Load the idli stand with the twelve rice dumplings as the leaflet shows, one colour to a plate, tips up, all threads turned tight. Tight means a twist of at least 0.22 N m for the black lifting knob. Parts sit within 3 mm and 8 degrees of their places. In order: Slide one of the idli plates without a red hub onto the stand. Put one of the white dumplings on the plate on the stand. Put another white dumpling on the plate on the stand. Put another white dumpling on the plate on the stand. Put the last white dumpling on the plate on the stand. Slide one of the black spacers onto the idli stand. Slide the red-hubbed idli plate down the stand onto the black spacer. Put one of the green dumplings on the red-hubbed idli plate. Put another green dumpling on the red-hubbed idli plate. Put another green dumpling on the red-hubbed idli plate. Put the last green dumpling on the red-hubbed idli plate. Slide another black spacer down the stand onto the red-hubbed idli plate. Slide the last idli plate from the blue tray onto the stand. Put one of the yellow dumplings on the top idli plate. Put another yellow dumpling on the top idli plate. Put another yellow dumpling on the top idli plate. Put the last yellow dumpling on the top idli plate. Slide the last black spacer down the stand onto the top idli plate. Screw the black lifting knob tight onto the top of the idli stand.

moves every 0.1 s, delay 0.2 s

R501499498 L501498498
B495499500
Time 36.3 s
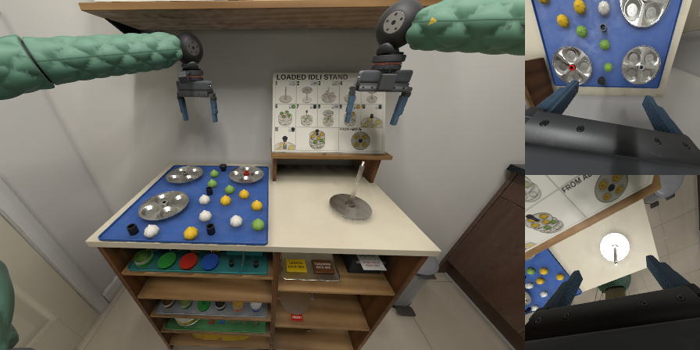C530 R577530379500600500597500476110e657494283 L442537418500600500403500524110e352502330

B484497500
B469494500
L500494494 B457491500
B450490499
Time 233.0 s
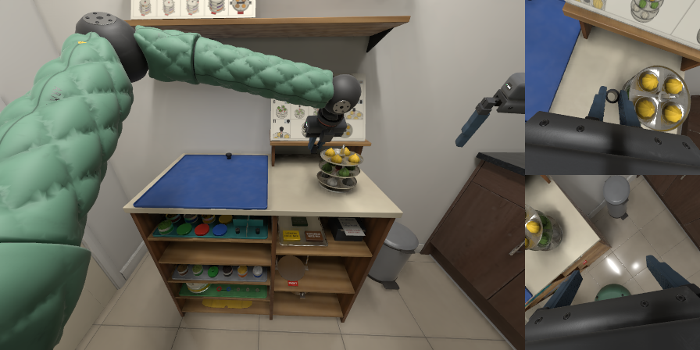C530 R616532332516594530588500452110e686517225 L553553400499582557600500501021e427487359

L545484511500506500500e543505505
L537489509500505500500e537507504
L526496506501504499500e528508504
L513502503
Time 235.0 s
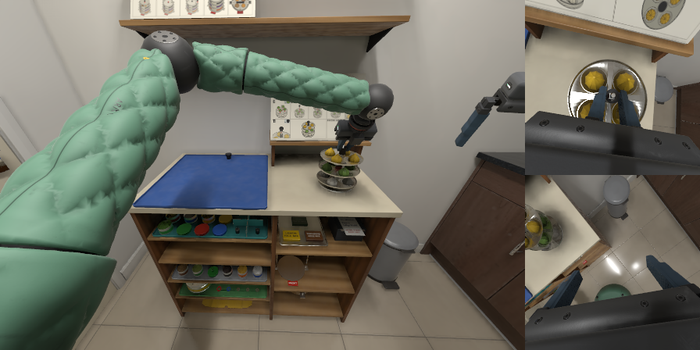C530 R616532331516594530588500452110e686517225 L575560405504582557600500492021e447493363

hold
L498499499500500500511
hold
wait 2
L499496500
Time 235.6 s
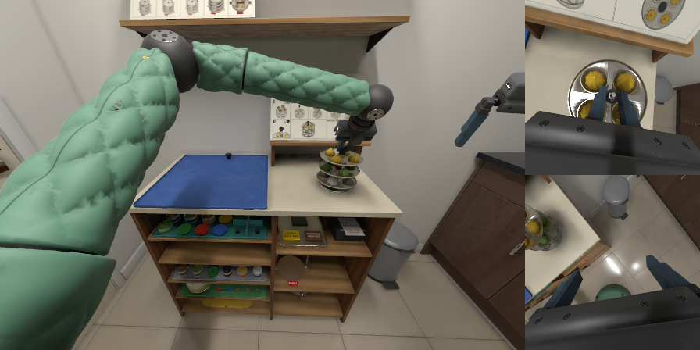C530 R616532332516594530588500452110e686517225 L574561405504582558600500492031e447493363

L499484499
L496473499499499500500
L483473501498493500500
L470481503497487500500e492493496
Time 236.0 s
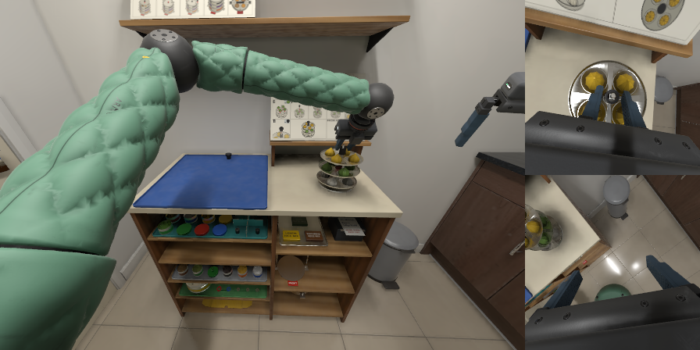C530 R616532331516594530588500452110e686517225 L574557405504582557600500493032e446491362

L463491504496484500500e489496498
L460501504496482500500e487502501
L460507504496482499500e487506503
L460507503496482499514e485506503
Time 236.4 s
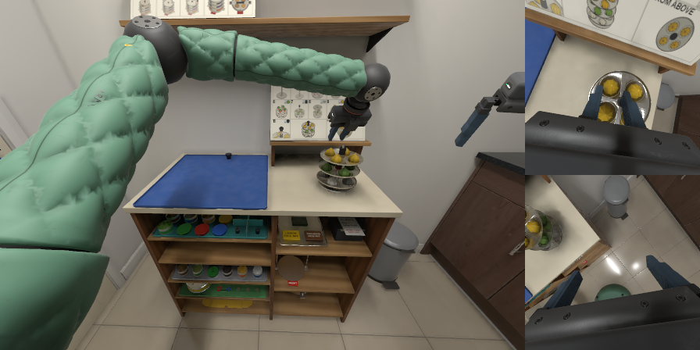C530 R616532332516594530588500452110e686517225 L562551407494584553599500512032e439488361

L460507502496482499500e485506503
L461507503496482499500e485507503
L460507503496482498500e483508504
L460506503496482498500e482508503
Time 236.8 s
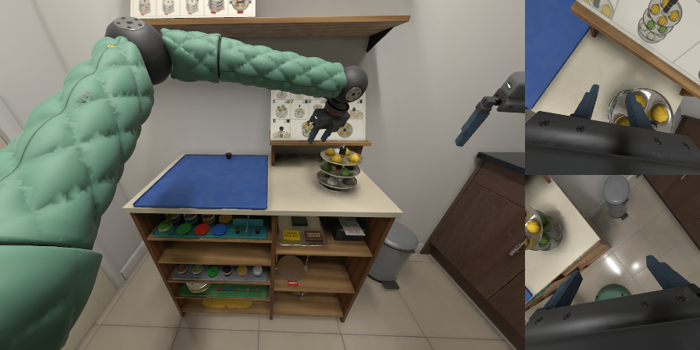C530 R616531331516594530588500452110e686517225 L545554409482588545592500538046e430489361

L462506503496483498500e483509503
L462507503496482498500e482510503
L462507503497482497500e480509502
L462507502497482497500e479510501
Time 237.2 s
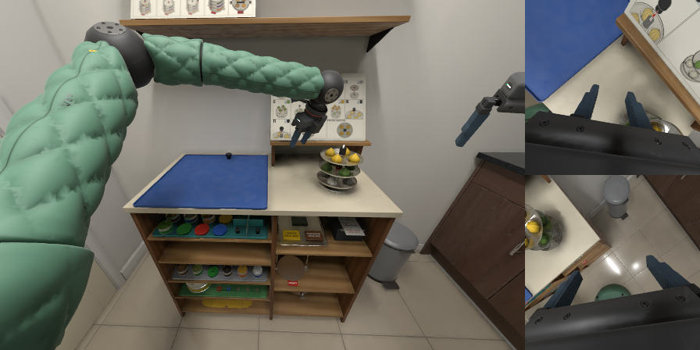C530 R616532331516594530588500452110e686517225 L529558411474591534579500561046e419491361

L462506503497483497500e479511501
L462506504497482497500e478511501
L463507505497482497500e478511500
L465507505498482496500e480512500
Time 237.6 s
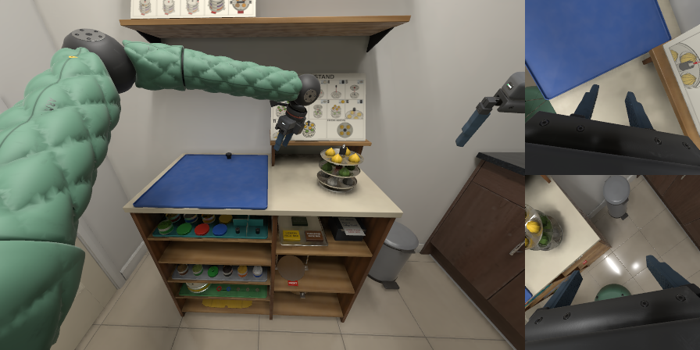C530 R616532331516594530588500452110e686517225 L513561412471593522560500580046e407494360

L467507508498482496500e481513500
L468506510498483496500e483512500
L469506512499483496500e484513501
L470506513499483496500e486512501
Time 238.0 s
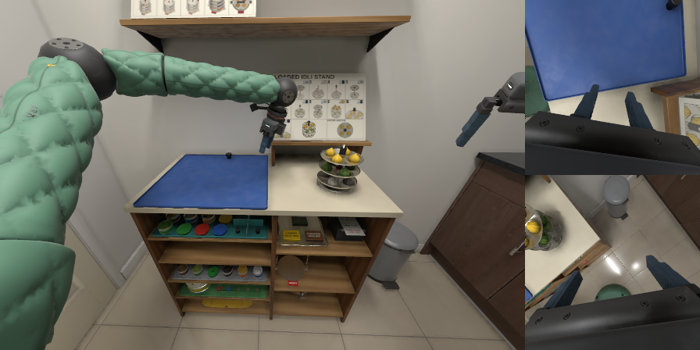C530 R617531331516594530588500452110e687517225 L498565416472595511535500594046e396498358

L472507516499483496500
L473507518499482496500
L475507520500482496500
L476506523501482496500e495511503
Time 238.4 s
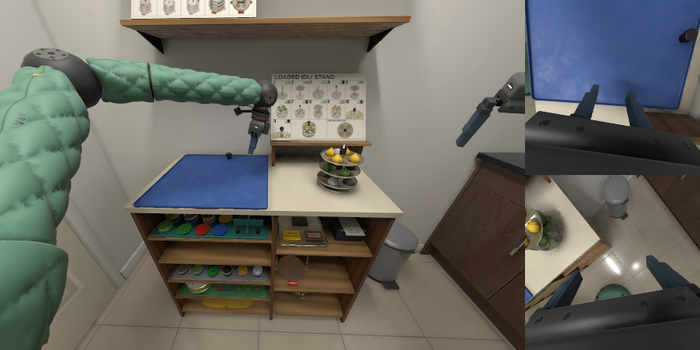C530 R617532331516594530588500452110e687517224 L486568422476597502510500600046e389503357

L477507524501483496500e497510503
L479506525501483496500e499512505
L479507528501482496500e501513506
L480507530501482495500e503513507
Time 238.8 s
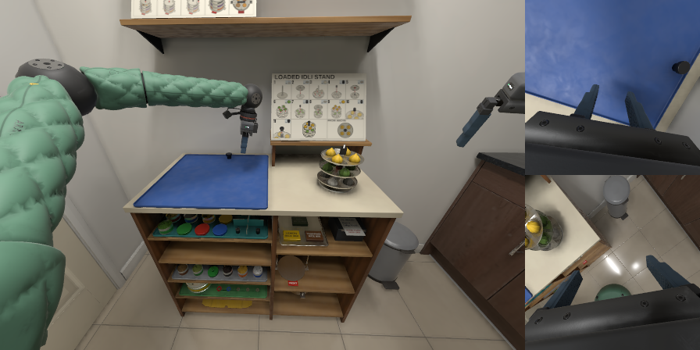C530 R617532331516594530588500452110e687517224 L476572433483598497483500598046e385507357

L481507531502482496500
L481506530502483496500
L481506530503483496500
L481506530503482496500e507511508
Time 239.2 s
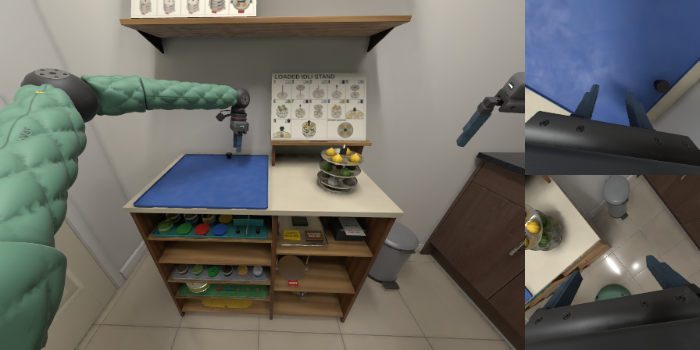C530 R617531331516594530588500452110e687517224 L467576448491599494454501589046e384512359

L481506531503482497500e510510509
L481506531503483497500e511511509
L482507530504484497500
L484509526503485498500
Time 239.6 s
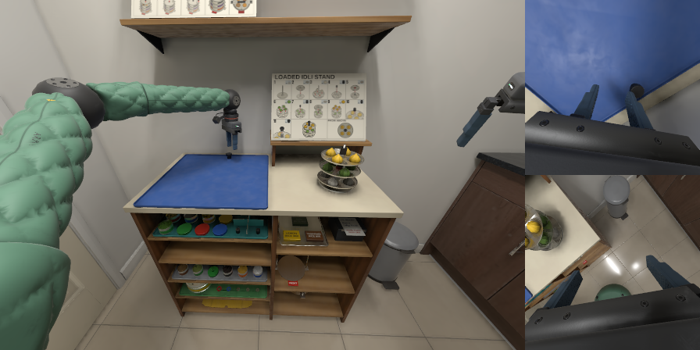C530 R617532331516594530588500452110e687517224 L460579460497600496434500575046e386515361

L490513517502490499500
L495516507502496499500
L498511501
hold
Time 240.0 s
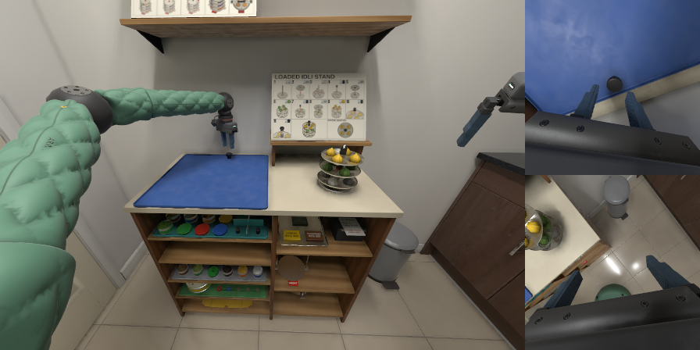C530 R617532331516594530588500452110e687517224 L455584470500600499421500562046e386520362

L499498499500500500500
hold
L500500499
L500509499
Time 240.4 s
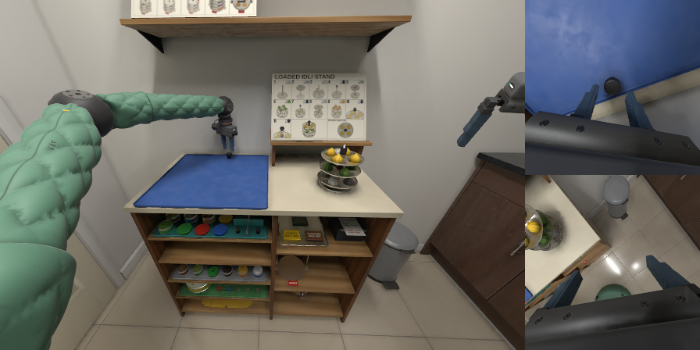C530 R617531331516594530588500452110e687517224 L454586470500600500421500562046e386520363

L499517499e507509506
L498519499e507509506
L499515499
L499508498
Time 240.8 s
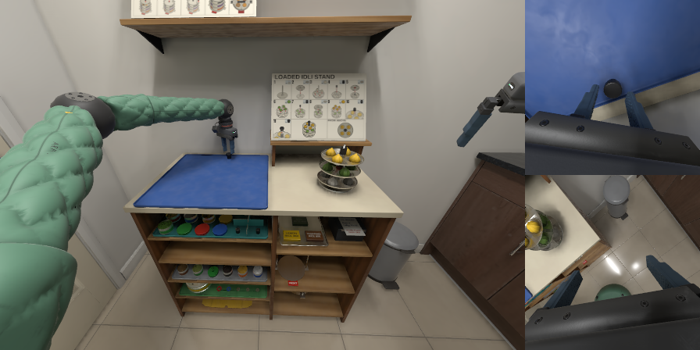C530 R617532331516594530588500452110e687517224 L454591470500600500421500562046e386522363

hold
L499498499
L499499499500500500460
L499499499500500500460
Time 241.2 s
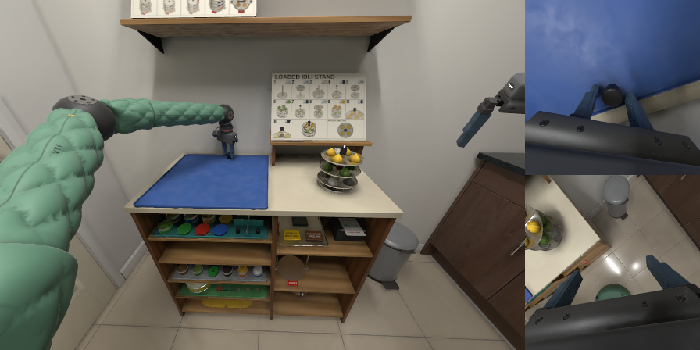C530 R617532331516594530588500452110e687517224 L454595470500600500421500562046e386523363

L499499499500500500460
L499498499500500500460
L499498499500500500490
L500498499500500500490
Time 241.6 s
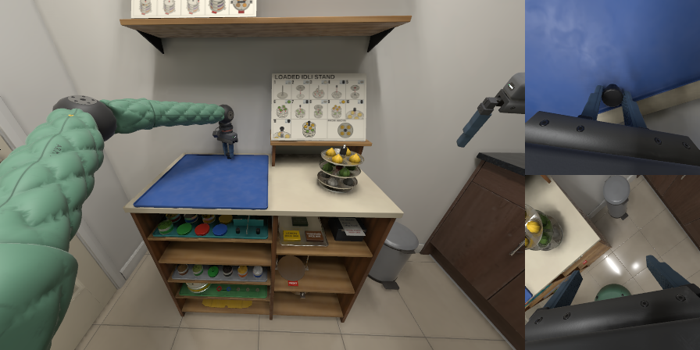C530 R617532331516594530588500452110e687517224 L454595470500600500421500562032e386523363

L500499499500500500490
hold
hold
L499498499
hold
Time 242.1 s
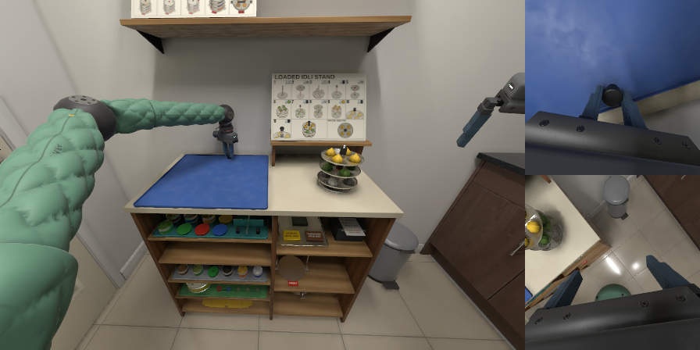C530 R617532331516594530588500452110e687517224 L454595470500600500421500562032e386523363

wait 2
L499484498501499500500
L501470496501498500500
L509463484500494500500e504484496
L517466470499488500500e501480493
L522472460500484500500e497481492
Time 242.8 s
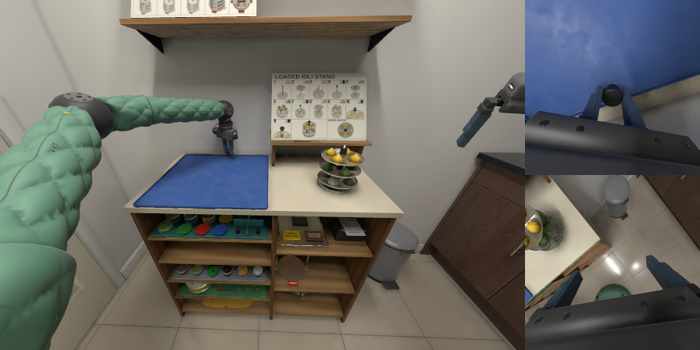C530 R617532331516594530588500452110e687517224 L455587468500600500420500559032e385518361

L526480455500482499500e495485492
L527484454499481499500e498486493
L528485455499481500500e502486495
L530485456499481500500e505485496
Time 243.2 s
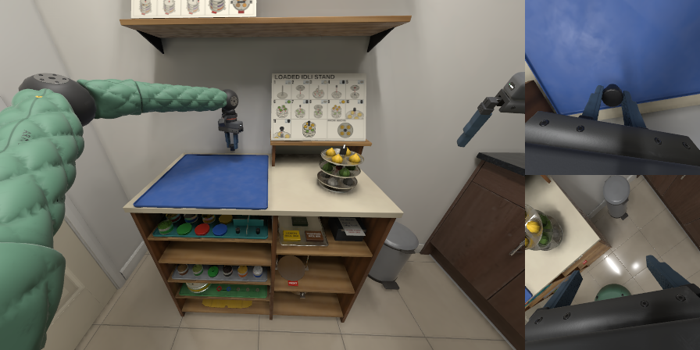C530 R617532331516594530588500452110e687517224 L465576452500600501408500538032e380509356

L531485459499481499500e508485497
L533485462499481499500e513485499
L535484465500481500500e518484501
L538484468500481500500e523483503
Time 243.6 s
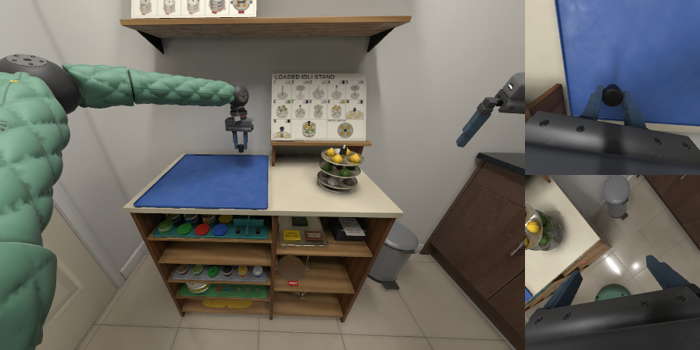C530 R617531331516594530588500452110e687517224 L481569431500600500400500507032e382501352

L539484471499481499500e526483504
L541485474499481499500e531483505
L543484477500481500500e535483505
L545484480500481500500e539483505
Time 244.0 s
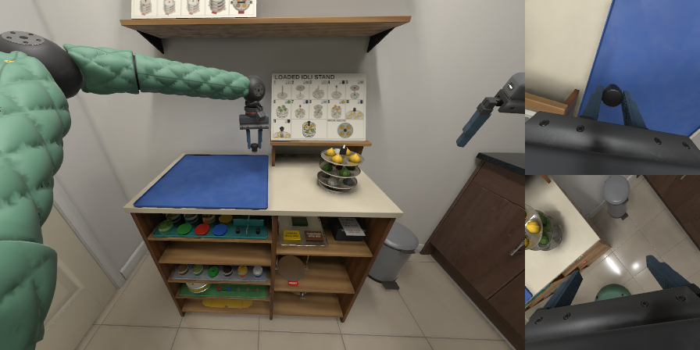C530 R617532331516594530588500452110e687517224 L495564420500600500402500481032e391492352

L545484484500482499500e542484505
L548483486500481499500e546485506
L549484489500481500500e549487506
L552485491500481500500e554488505
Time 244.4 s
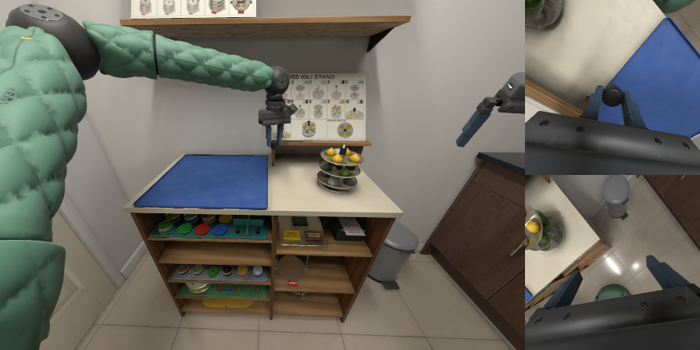C530 R617532331516594530588500452110e687517225 L516557412500600500411500454032e407483352

L551485493500482499500e554491503
L551484493501482499500e553493502
L552484493501481499500e556494501
L550484493500481500500e557495499
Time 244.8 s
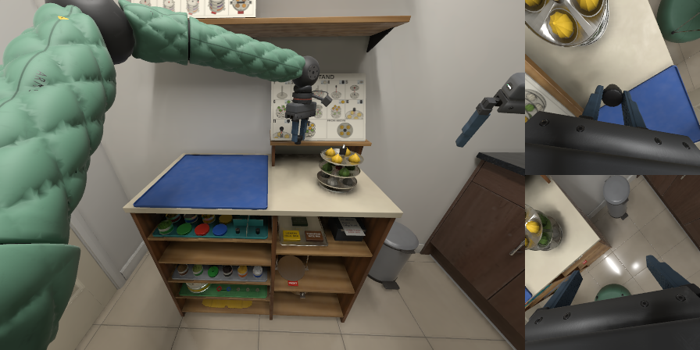C530 R617532331516594530588500452110e686517225 L538551409500600499428499431032e428477352

L549484493500482500500e556498498
L550484493501482499500e557500497
L545487494501484499500e549508501
L533493495500488499500e535517509
